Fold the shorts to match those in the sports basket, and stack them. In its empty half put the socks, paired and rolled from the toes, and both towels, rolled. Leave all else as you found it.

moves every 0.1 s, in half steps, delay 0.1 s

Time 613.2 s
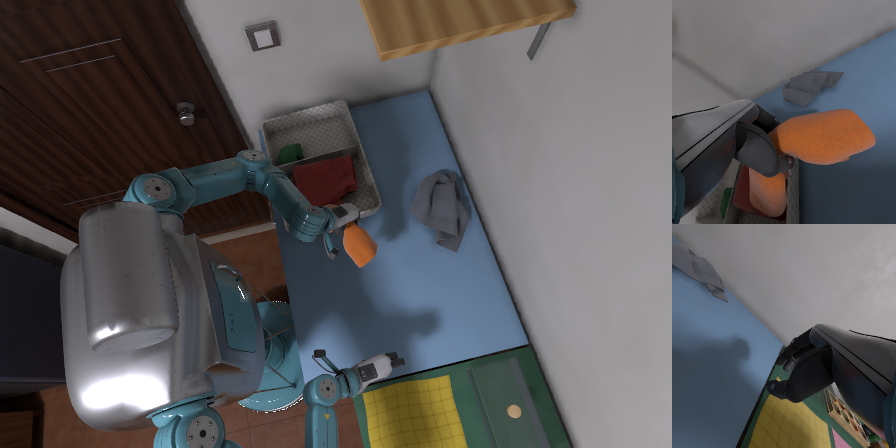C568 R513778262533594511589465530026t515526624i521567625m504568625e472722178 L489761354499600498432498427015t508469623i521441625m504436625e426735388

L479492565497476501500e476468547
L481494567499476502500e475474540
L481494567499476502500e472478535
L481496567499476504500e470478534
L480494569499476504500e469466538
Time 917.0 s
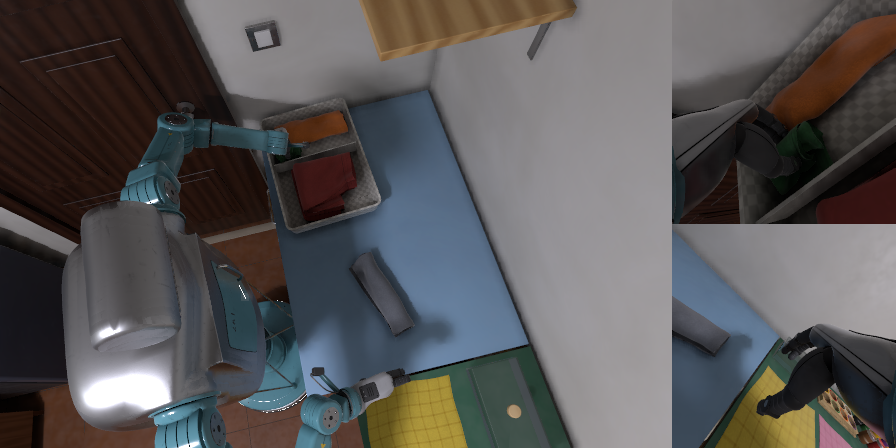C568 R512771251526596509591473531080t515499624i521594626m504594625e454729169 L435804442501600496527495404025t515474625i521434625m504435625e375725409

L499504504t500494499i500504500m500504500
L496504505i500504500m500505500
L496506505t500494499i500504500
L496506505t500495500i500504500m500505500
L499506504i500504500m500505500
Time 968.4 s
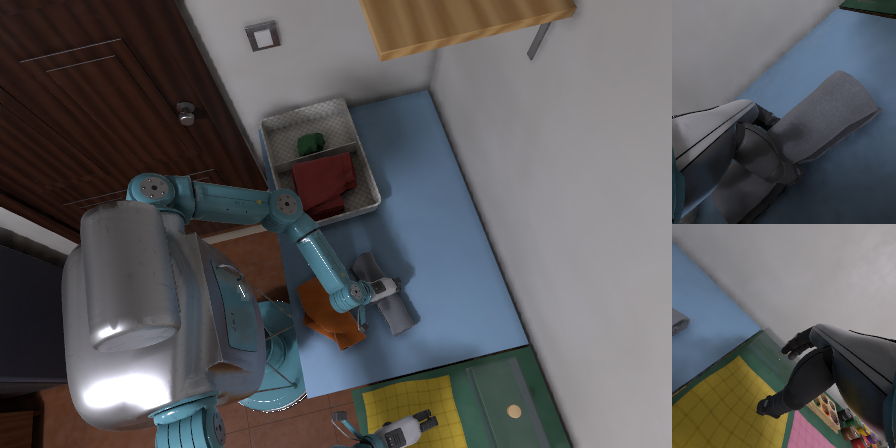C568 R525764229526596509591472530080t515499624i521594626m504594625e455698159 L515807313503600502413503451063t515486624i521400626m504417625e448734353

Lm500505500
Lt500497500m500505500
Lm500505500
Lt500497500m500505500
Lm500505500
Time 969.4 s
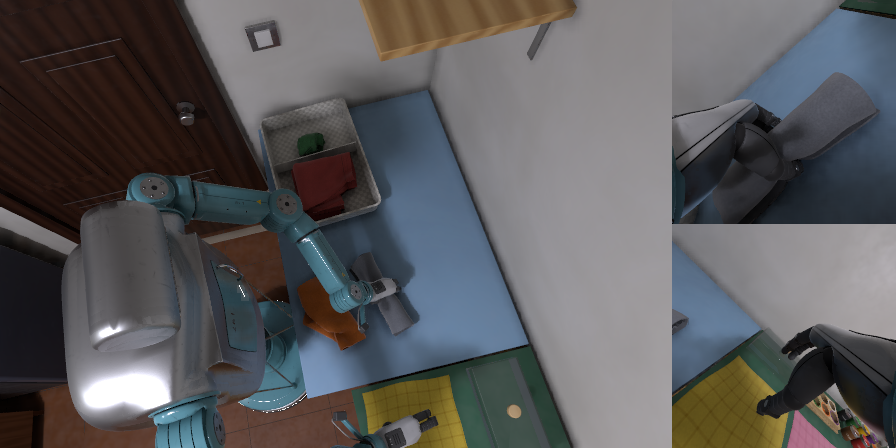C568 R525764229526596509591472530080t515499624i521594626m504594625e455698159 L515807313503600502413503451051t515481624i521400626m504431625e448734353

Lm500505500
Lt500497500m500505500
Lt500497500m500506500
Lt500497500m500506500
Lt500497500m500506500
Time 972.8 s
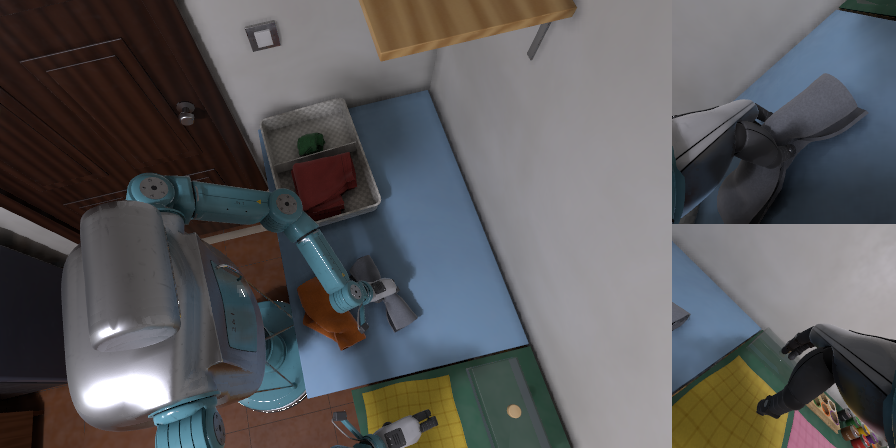C568 R525764229526596509591472530080t515499624i521594626m504594625e454698159 L515807312503600502413503451005t517455622i520427625m500445628e448734353

hold
Li500504499
Lt501479490
hold
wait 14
L499496502
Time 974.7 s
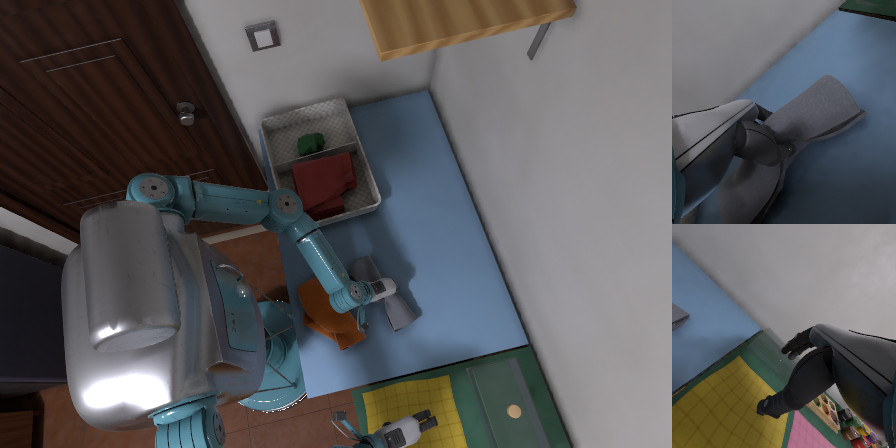C568 R525764229526596509591472530080t515499624i521594626m504594625e455698159 L515807312503600502413503451004t518454622i520427625m500445629e448734353

L499484502
L499472502499500502500
L499462502t500481491e511480518
L499458504e511478518
L499458504500498500500e507480517
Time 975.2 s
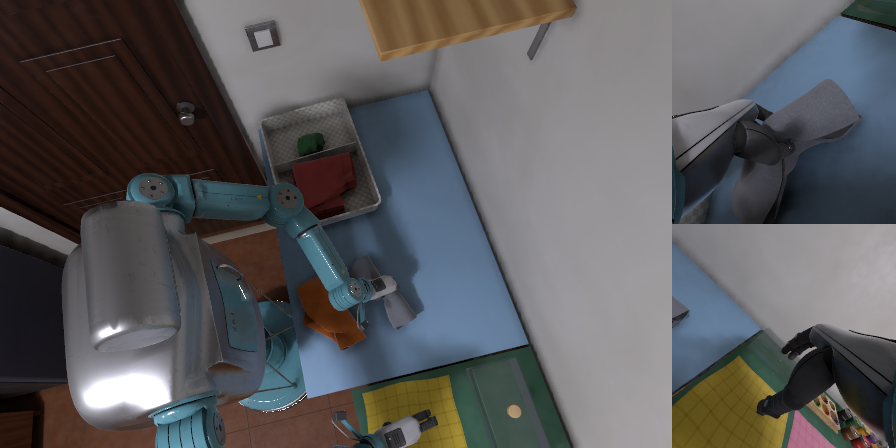C568 R525764229526596509591472530080t515499624i521594626m504594625e455698159 L515801313502600502413503452002t519452622i521426625m500445629e449732356

L496458505e505482516
L494458506499496502500e505484518
L491458510499496502500e504484520
L488462511499496502500e503484522
L487460513500496500500
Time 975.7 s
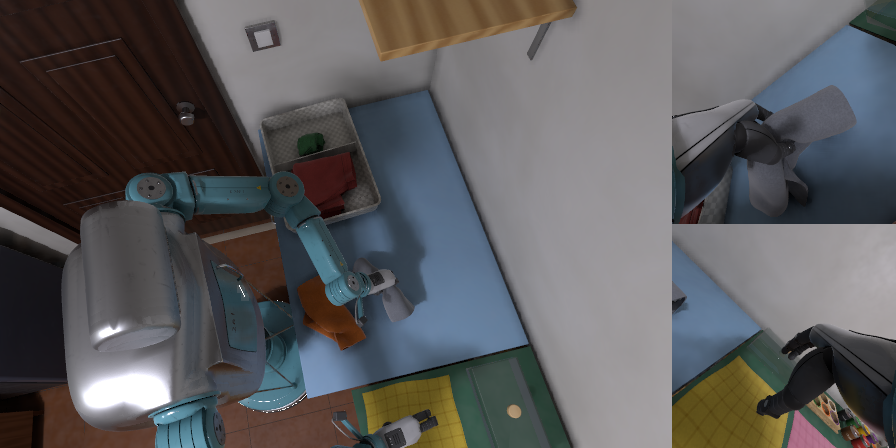C568 R525764229526596509591472530080t515499624i521594626m504594625e454698159 L513790315502600501414502450001t519452622i521426625m500445629e451727361

L487462515499496502500
L487464515499496502500
L486464517500496500500
L486466517500494500500
L488470519499494502500
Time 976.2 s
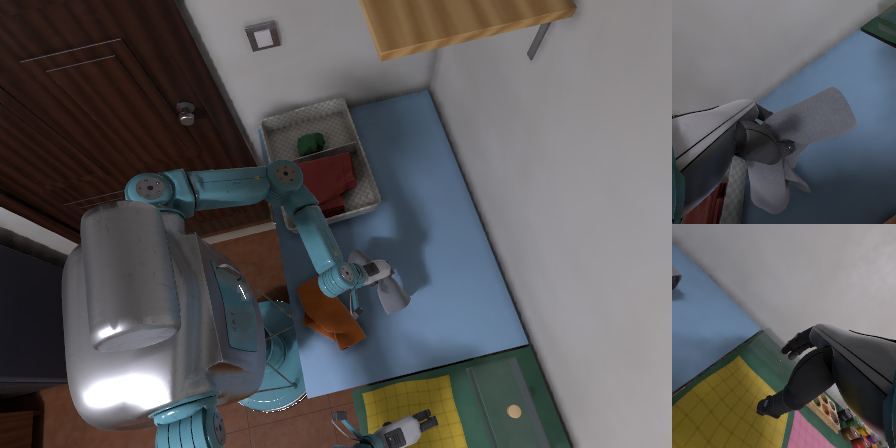C568 R525764229526596509591472530080t515499624i521594626m504594625e455698159 L510780318502600501415502447001t519452622i521426625m500445629e451723367

L488470519499494502500
L486470523499492502500
L486472525499492502500
L485474527499492502500
L484474531499492502500e494484525
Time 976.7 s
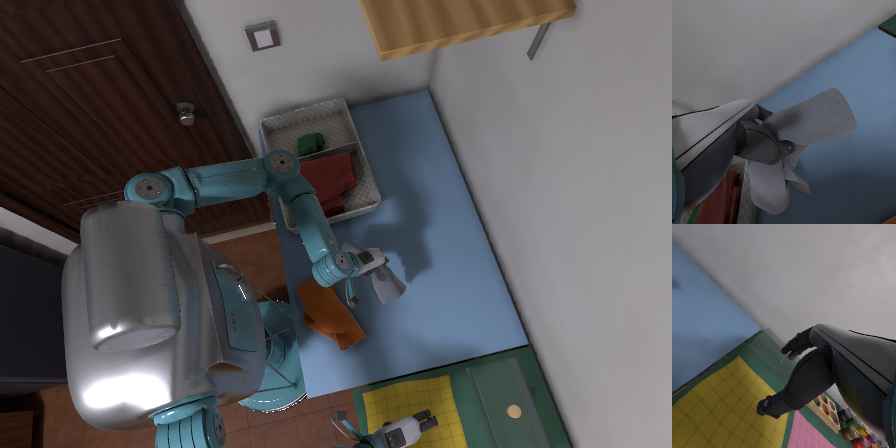C568 R525764229526596509591472530080t515499624i521594626m504594625e455698159 L505771325501600500419500441001t519452622i521426625m500445629e449720374

L481476532501492503500e493484527
L481476532502492501500e491488527
L483480532500492500500e488494525
L487484527499494502500e488492524
L489490522499496502500
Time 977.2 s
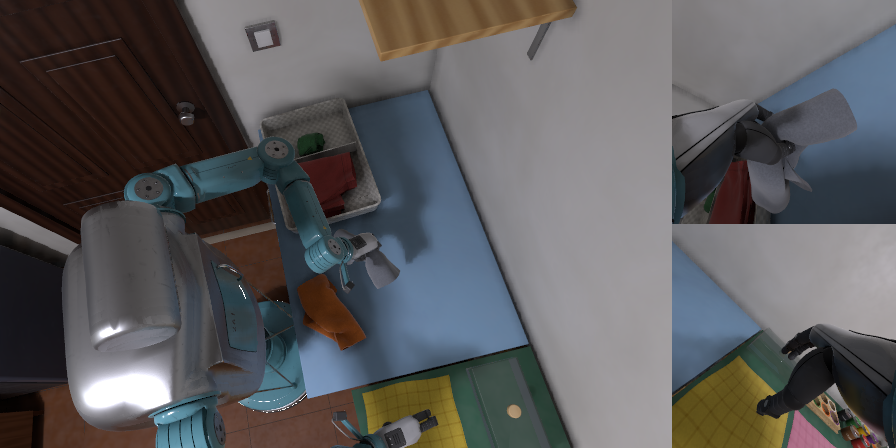C568 R525764229526596509591472530080t515499624i521594626m504594625e455698159 L501766333500600500423500436001t519452622i521426625m500445629e446717381

L494494511
L497498503500498500500
hold
L500500500
hold
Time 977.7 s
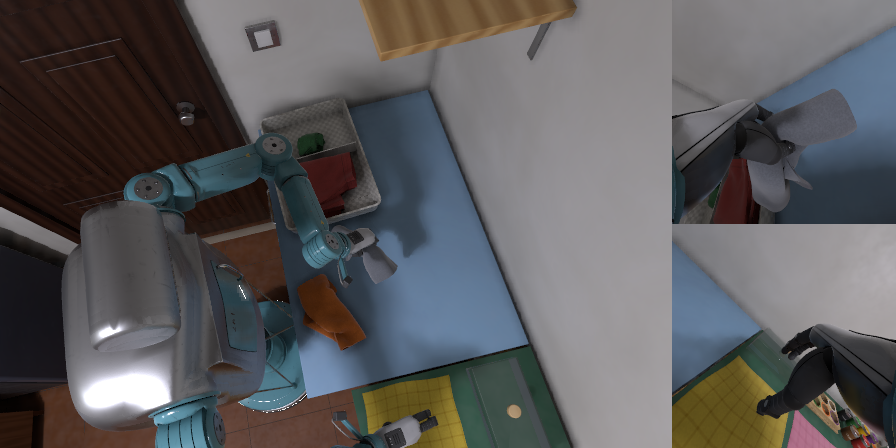C568 R525764229526596509591472530080t515499624i521594626m504594625e455698159 L500765335500600500424500435001t519452622i521426625m500445629e445717383

hold
hold
hold
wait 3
L496494511500496500500
L490488526500492500500
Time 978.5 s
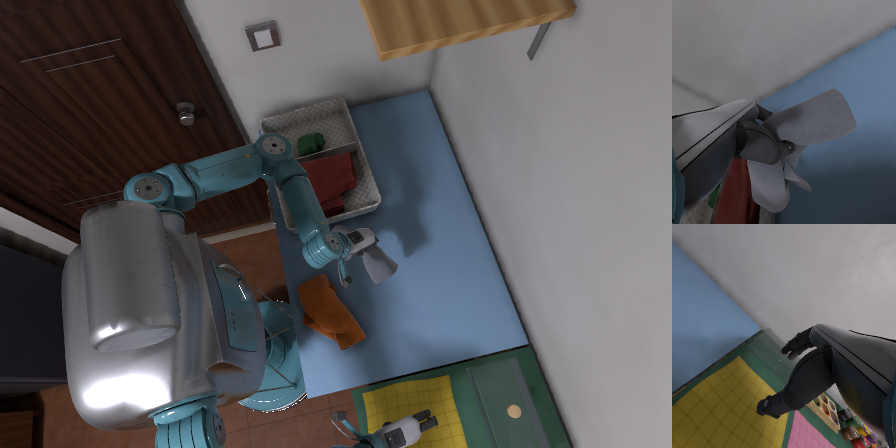C568 R525764229526596509591472530080t515499624i521594626m504594625e455698159 L500765335500600500424500435001t519452622i521426625m500445629e445717383

L482480543500488500500
L478476554499484502500
L477476560499482502500
L477476560500482500500e472482541
L475480559502484501500e476464543
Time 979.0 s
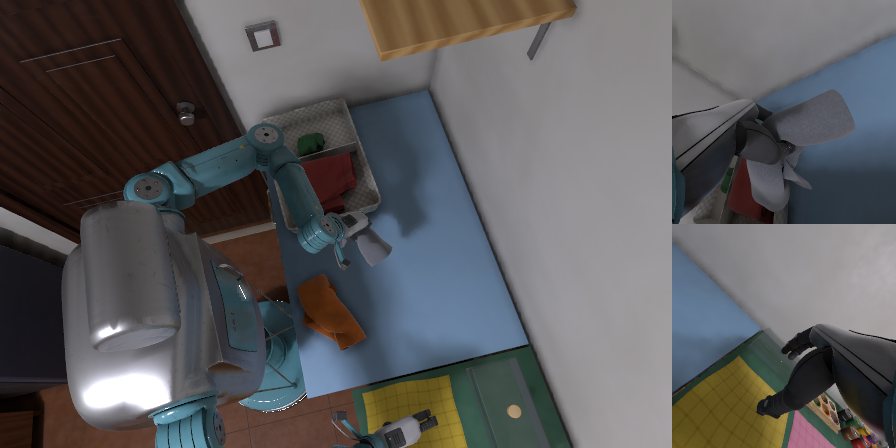C568 R525764229526596509591472530080t515499624i521594626m504594625e455698159 L495760346500600499431499427001t519452622i521426625m500445629e440716390

L477482560502484501500e476452543
L476486562500482500500e473456540
L474490561500482500500i500505499e464472539
L474494561499482502500e462486532
L474498561501482503500e461492530
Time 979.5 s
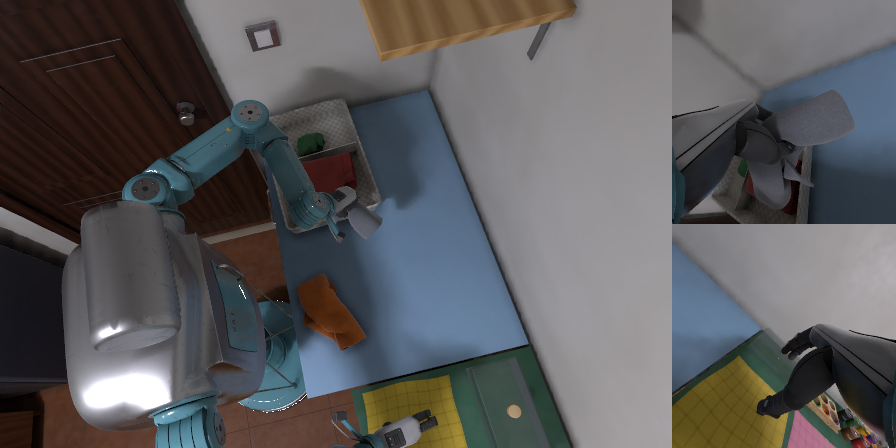C568 R525764229526596509591472530080t515499624i521594626m504594625e454698159 L488756363500600500444500417001t519451622i521426625m500445629e430706403

L474500561502482501500
L474502561500482500500
L474500561500482500500
L474500563500482500500
L472498562502482501500
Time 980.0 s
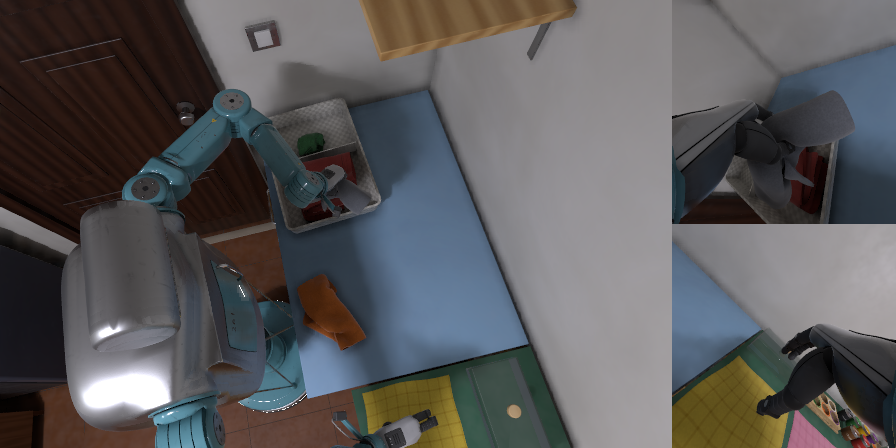C568 R525764229526596509591472530080t515499624i521594626m504594625e454698159 L482756378500600500457500410001t519451622i521426625m500445629e421705408

L472500560501482503500
L472500560499482502500
L474500563500482500500e457488518
L474500563500482500500e457484518
L474498563500482500500
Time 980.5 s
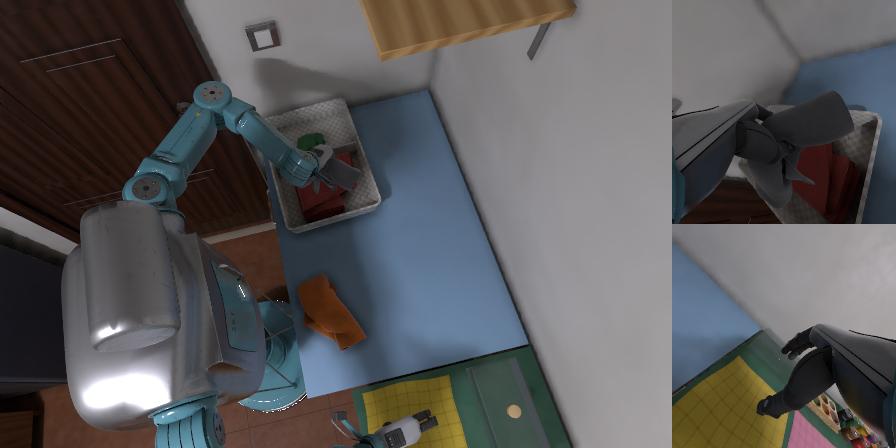C568 R525764229526596509591472530080t515499624i521594626m504594625e454698159 L474756394499600500472500404001t519451622i521426625m500445629e409703414

R500500500 L472498560500482500500
L472500560500482500500
L472502560502484501500
L472502562502484501500
L472502562500486500500
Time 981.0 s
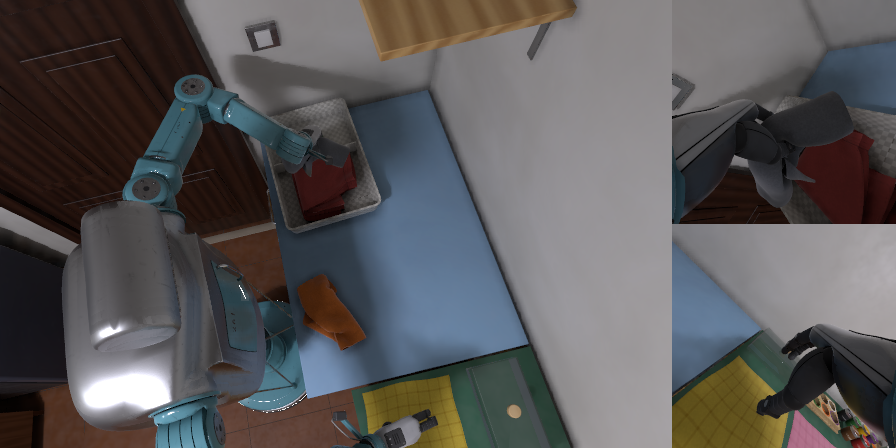C568 R525764229526596509591472530080t515499624i521594626m504594625e455698159 L466756412499600500488500401000t519451622i521427625m500445629e396700417

L474504563500486500500
L472508562500488500500
L472512562500488500500
L472512562500486500500
L474514563501486498500
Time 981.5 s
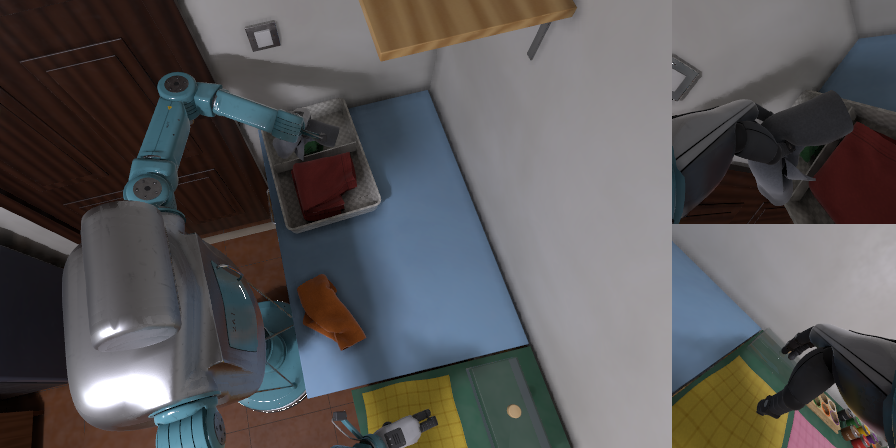C568 R525764229526596509591472530080t515499624i521594626m504594625e455698159 L459758427499600499499499400000t519451622i521427624m500445629e388699417

L472516560501488498500
L472518560502488501500
L475518557502486501500
L476520555500486500500
L477524553500490500500
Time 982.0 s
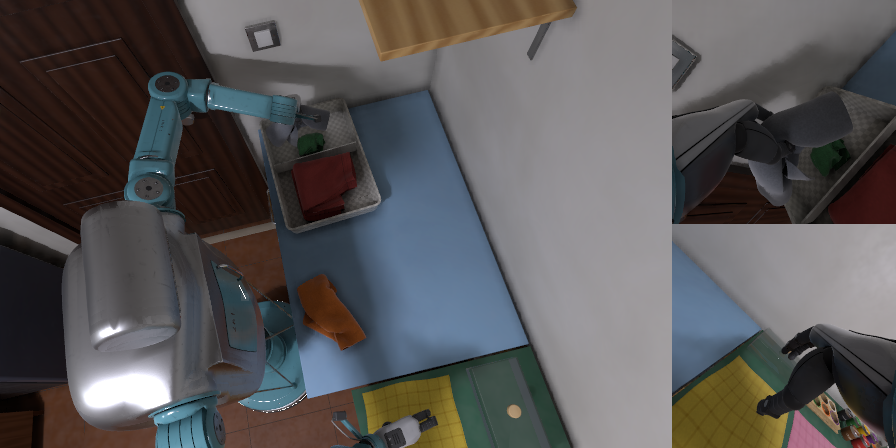C568 R525764229526596509591472530080t515499624i521594626m504594625e455698159 L451763444500600500512500401000t519451622i521427624m500445629e383698417

L477528551500492500500
L478536548
L480540544
L485538535502498501500
L490530526
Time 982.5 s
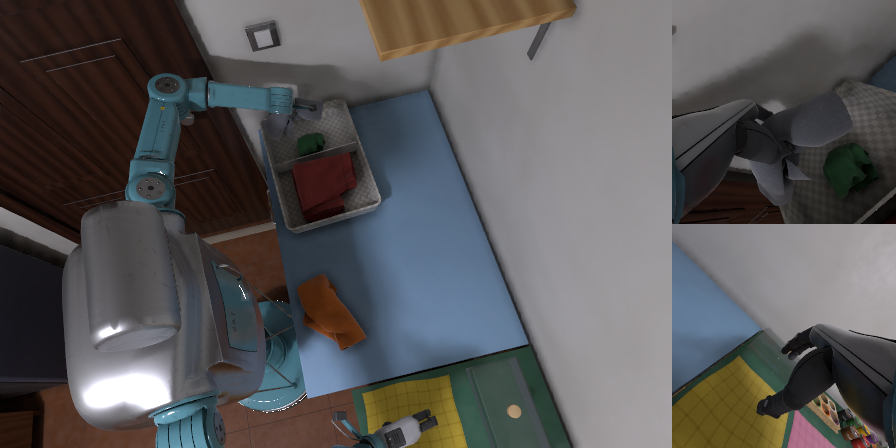C568 R525764229526596509591472530080t515499624i521594626m504594625e455698159 L445772457499600499516500401000t519451622i521427624m500445629e382700417

L496516513
hold
hold
hold
hold
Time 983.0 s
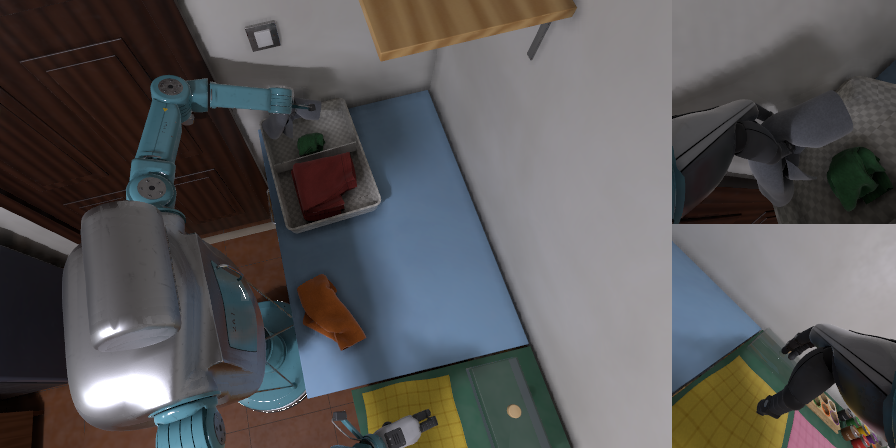C568 R525764229526596509591472530080t515499624i521594626m504594625e455698159 L445774459499600500517500401000t519451622i521427624m500445629e382701417

hold
hold
hold
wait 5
L493502502498498499500
L487506502498496499500
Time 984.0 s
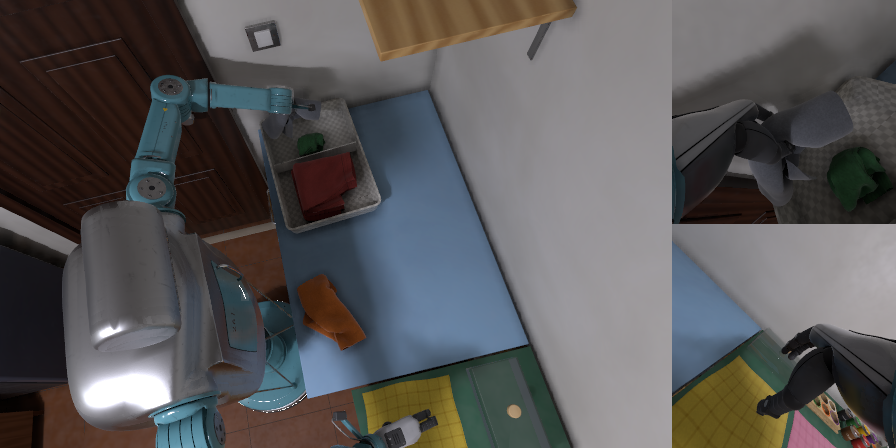C568 R525765229526596509591472530080t515499624i521594626m504594625e455698159 L444775459499600500517500401000t519451622i521427624m500445629e382700417

L482508505501494498500
L479512506501494498500
L479514508500494500500
L481516507500494500500
L487518506500494500500
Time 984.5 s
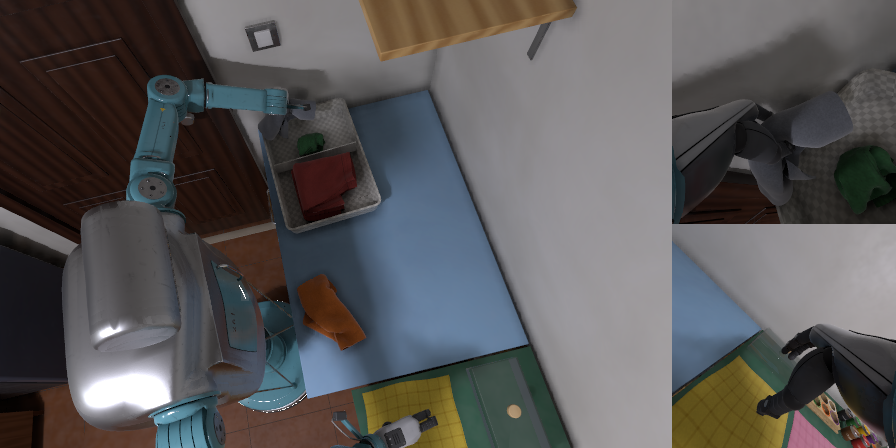C568 R525764229526596509591472530080t515499624i521594626m504594625e455698159 L440777461500600500521500402000t519451622i521427624m500445629e380700417

L494518506500494500500
L498522506502494501500
L498524506
L501524504503496499500
L501520504503494499500
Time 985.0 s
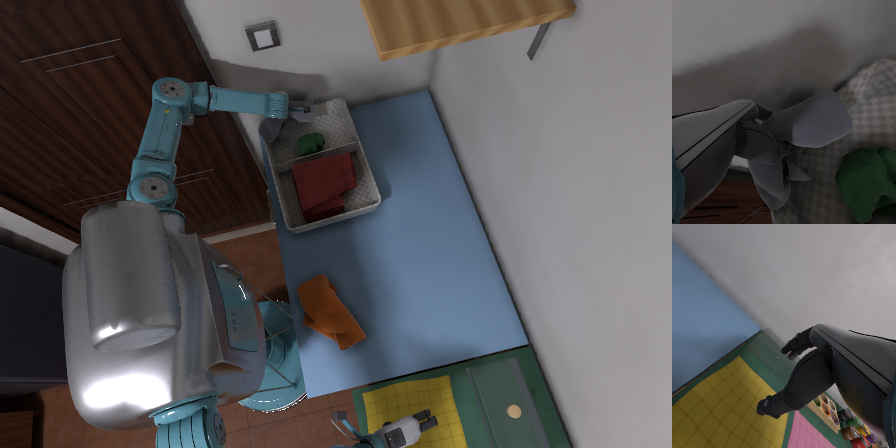C568 R525764229526596509591472530080t515499624i521594626m504594625e455698159 L438784463500600501526501403000t519451622i521427624m500445629e382703417

L505518504502496501500
L511514504
L517512506e523506499
L520510509502498501500
L524508510
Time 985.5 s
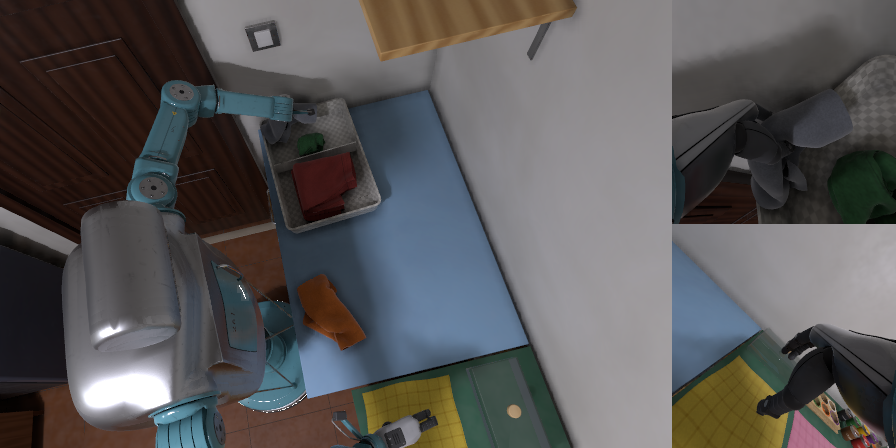C568 R525764229526596509591472530080t515499624i521594626m504594625e455698159 L441787464500600502528502404000t519451622i521427624m500445629e388705417

L527508509
L527506509502498501500
L527506509
L525506508503498499500
L523504507
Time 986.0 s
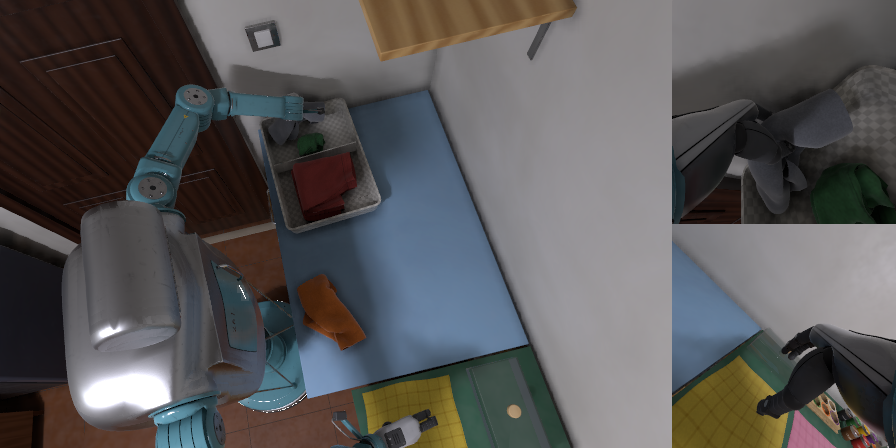C568 R525764229526596509591472530080t515499624i521594626m504594625e455698159 L448789467500600503529503404000t519451622i521427624m500445629e395709415

L521504507
L523506505501498498500
L523506507503498497500
L523504507
L523502507
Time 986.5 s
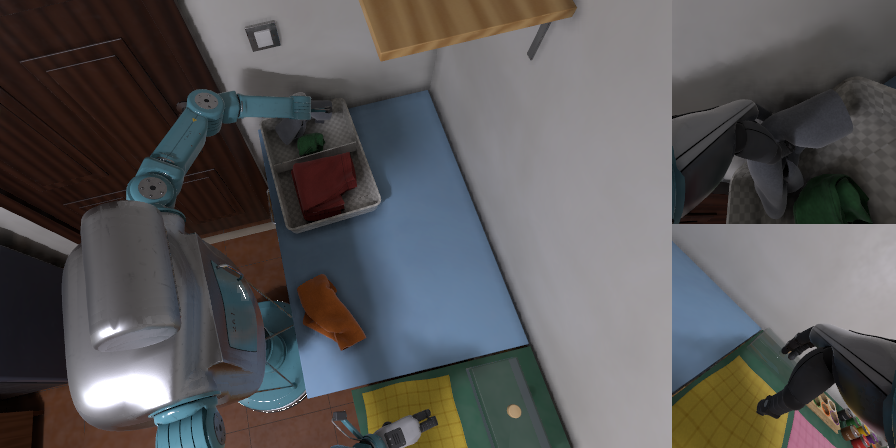C568 R525764229526596509591472530080t515499624i521594626m504594625e455698159 L454791468501600505530504405000t519451622i521427624m500445629e401712414

L523502507503498499500
L519502506
L513500504501498498500
L508500502
L502500501501500498500
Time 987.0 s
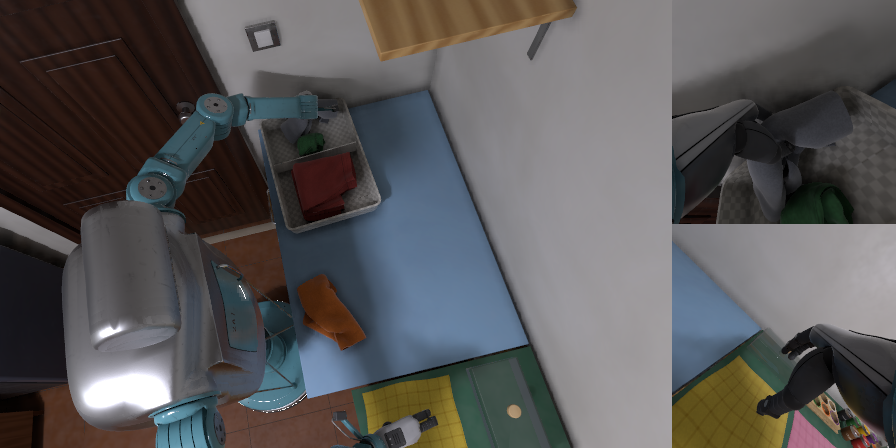C568 R525764229526596509591472530080t515499624i521594626m504594625e455698159 L458791470502600506531505405000t519451622i521427624m500446629e406713412

hold
hold
hold
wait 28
L500504500
L500506500
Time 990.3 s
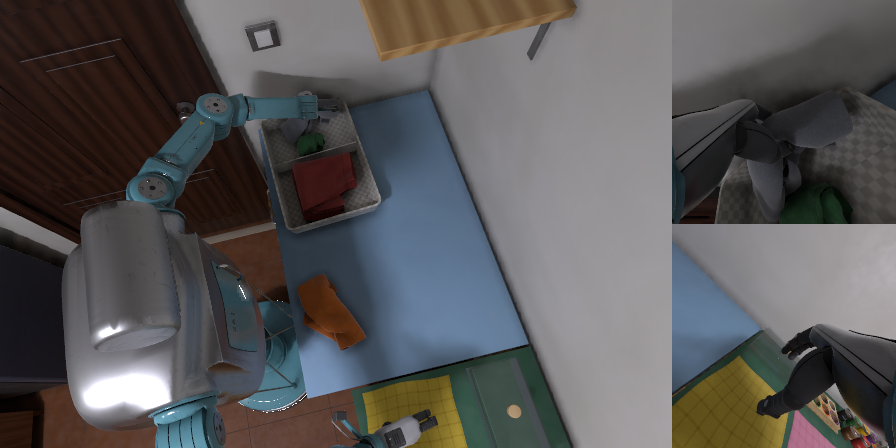C568 R525764229526596509591472530080t515499624i521594626m504594625e455698159 L458791470503600506530505405000t519451622i521427624m500446629e406713412

L500510500501500503500
L498510499
L498512499
L496512499502502501500
L496512499
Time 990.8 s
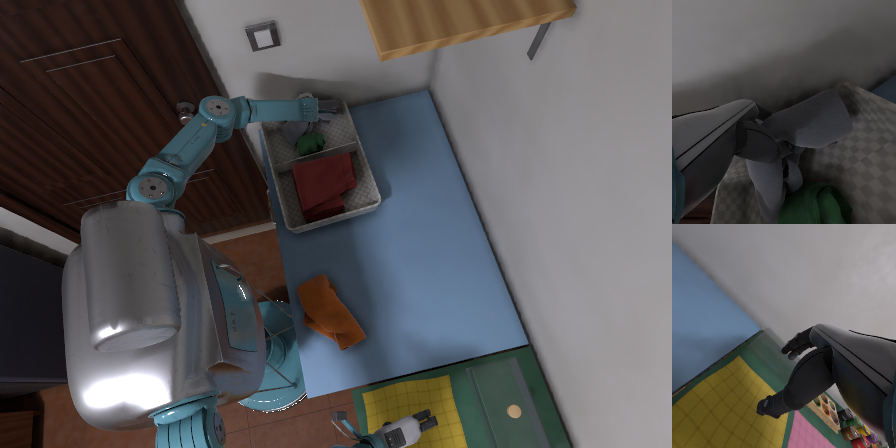C568 R525764229526596509591472530080t515499624i521594626m504594625e455698159 L458794470501600507529506405000t519451622i521427624m500446629e407715411

L496510501
L496510499502500501500
L494510498
L492510498
L492508499499500502500
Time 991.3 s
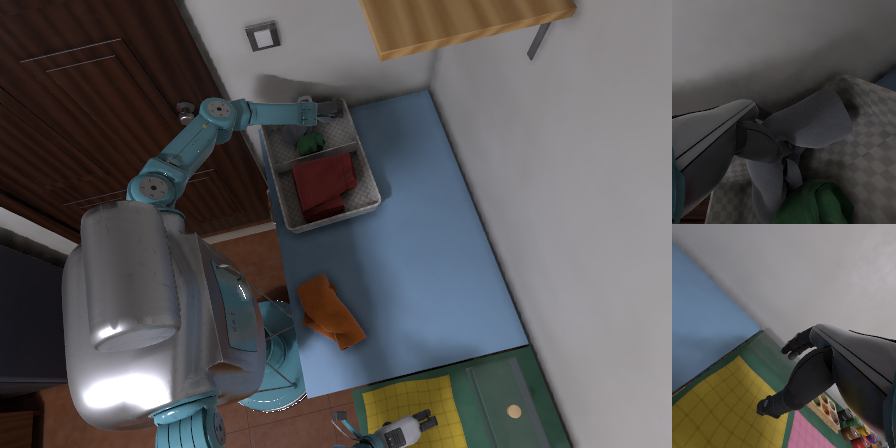C568 R525764229526596509591472530080t515499624i521594626m504594625e455698159 L457797470501600508529508404000t519451622i521427624m500446629e407716411

L492508499
L492508498501502503500
L490508497
L490506499
L490506499
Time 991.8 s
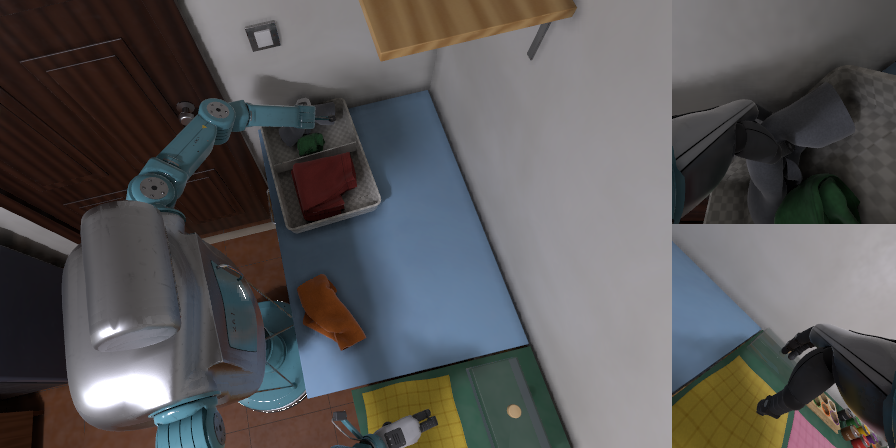C568 R525764229526596509591472530080t515499624i521594626m504594625e455698159 L455799469500600509527509404000t519451622i521427624m500446629e405717411

L492508498
L492510498499500502500
L492510499501500503500
L492510499
L492510499
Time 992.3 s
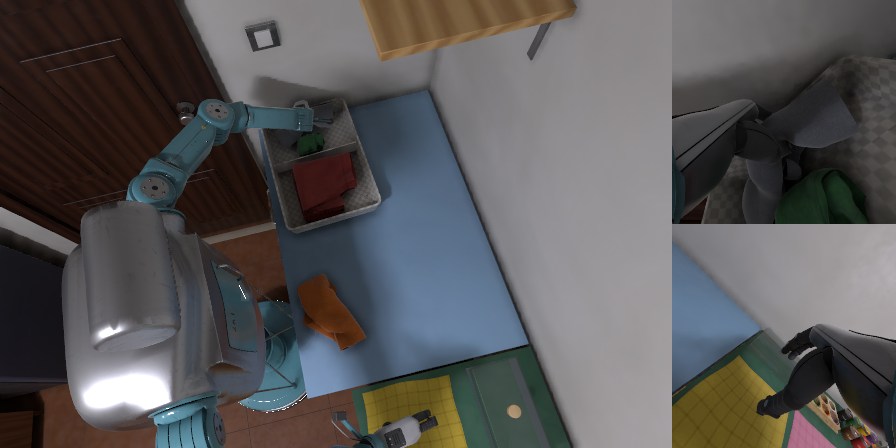C568 R525765229526596509591472530080t515499624i521594626m504594625e455698159 L452801469498600509527510404000t519451622i521427624m500446629e404718411

L494510500499500502500e504498499
L494510500501500503500
L494508500
L492510499
L500500500
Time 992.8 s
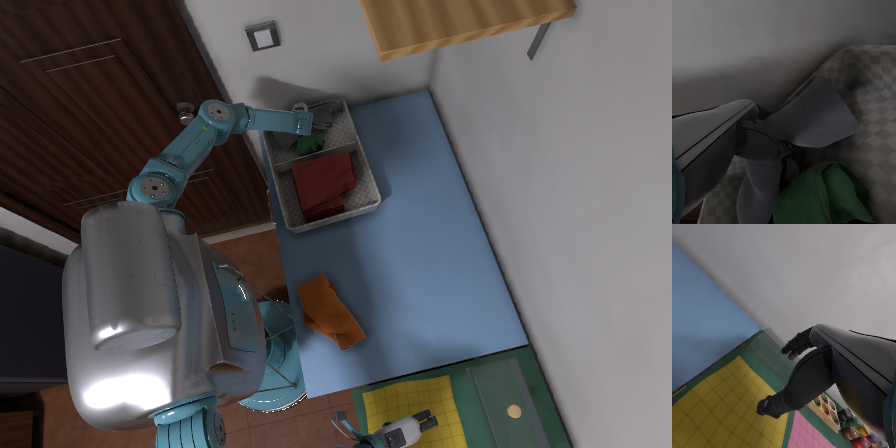C568 R525765229526596509591472530080t515499624i521594626m504594625e455698159 L451803468497599510526511404000t520450622i521427624m500446629e405718411

L502498501
hold
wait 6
L501500498t499485493i500504500m505515492
L502500494t497501499i500499500m503503496
L503500490t495526504i500493501m501480500
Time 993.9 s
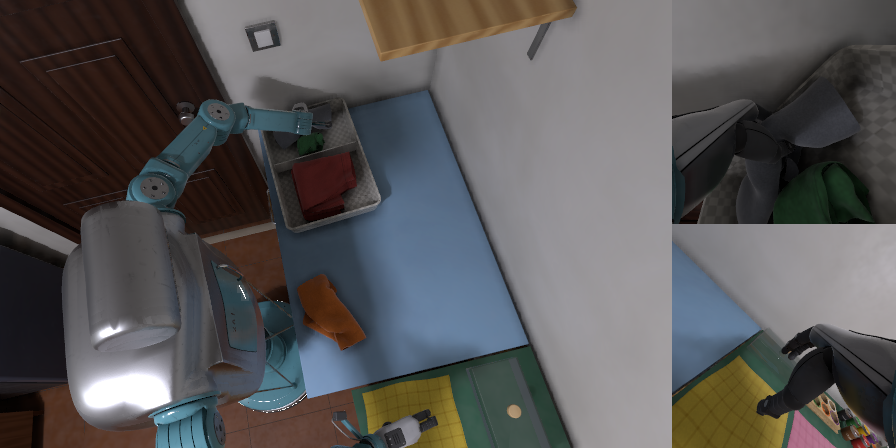C568 R525764229526596509591472530080t515499624i521594626m504594625e455698159 L451803468497599510527511404000t521450622i521426625m503445629e404718411

L503500490t494534503i500490500m500476497
L502500492t493541502i500490500m502471498
Lt497526499i500495500m501482497
L501500498t499512499m501489497
L501500498t500502500m501494498
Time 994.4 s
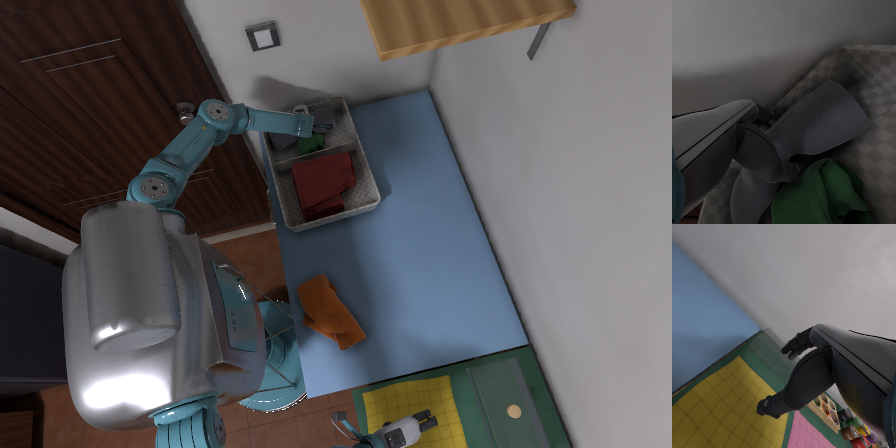C568 R525765229526596509591472530080t515499624i521594626m504594625e455698159 L452803466497599510527511404060t515491624i521415625m504416625e404718411

L501500496
L501500496m500497500
L501500496
L501500496m499502501
L501500496m500503501
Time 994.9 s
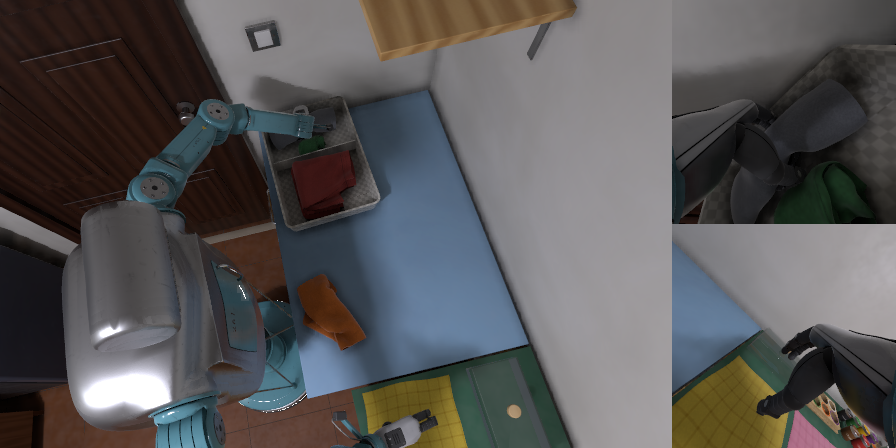C568 R525764229526596509591472530080t515499624i521594626m504594625e455698159 L452803465497599510527511404063t515491624i521415625m505412624e404718411

L501500496m500504501
L501500496
L501500496
L501500496
L501500496
